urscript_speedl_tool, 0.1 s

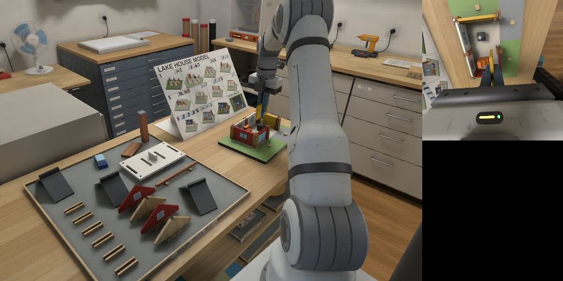R 190 443 955, 0 100 -1, 77 0 -64, 5. Base. Camera 585, 0 52 85, 100 -1 0

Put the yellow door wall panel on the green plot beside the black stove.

speedl(in_tool([0.173, 0.061, 0.061, 0.03, 0.01, -0.04]), a=5)
rq_move(254)
set_base([0.000, 0.000, 0.00])
